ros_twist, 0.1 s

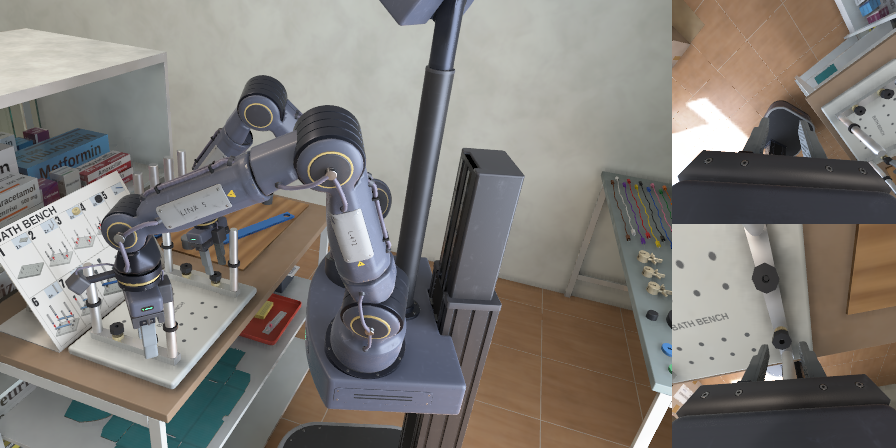R 426 -233 819, -18 4 -98, -45 -89 4, 43. L 442 275 997, -2 -1 -100, 45 -90 0, 42. Base. Camera 188 979 1618, -5 -88 -47, -100 1 8

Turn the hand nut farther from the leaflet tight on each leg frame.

right_twist: {linear: {x: 0.001, y: 0.002, z: 0.000}, angular: {x: -0.02, y: 0.12, z: 0.68}}
right_gripper: {position: 0.043}
left_twist: {linear: {x: 0.170, y: -0.128, z: -0.098}, angular: {x: -0.02, y: 0.07, z: 0.06}}
left_gripper: {position: 0.042}
cmd_vel: {linear: {x: 0.000, y: 0.000}, angular: {z: 0.00}}
